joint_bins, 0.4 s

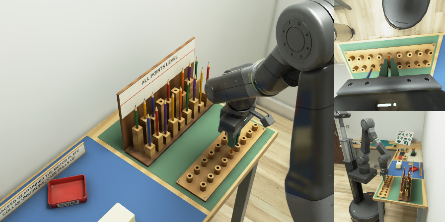R joints 11 29 105 0 47 -24, 429 -135 69, 0 1 -100, -23 97 1, 6. Torso joints 456. Base. Camera -34 456 890, 57 -44 -69, -61 -79 -1

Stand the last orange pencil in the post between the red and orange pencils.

128 121 125 128 138 128 0 128 128 128 128
